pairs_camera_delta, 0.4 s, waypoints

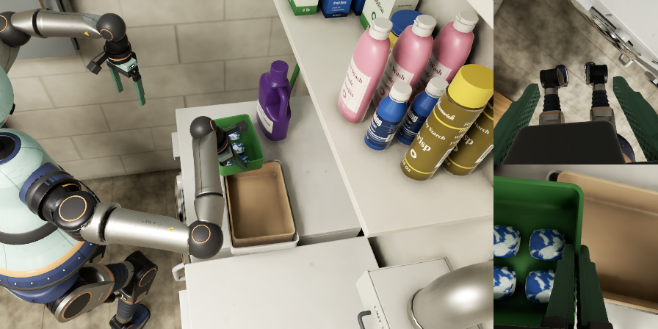R -13 2 1165, 43 40 81, 27 79 -54, 2. L -344 -208 1138, -4 58 81, 82 48 -30, 80. Camera 1093, 4 -58 -81

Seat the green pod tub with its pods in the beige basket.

R: position x=+52 y=+121 z=-81 rotation rx=+0.0 ry=+4.2 rz=+6.3 grip=-2 | L: position x=+0 y=+0 z=+0
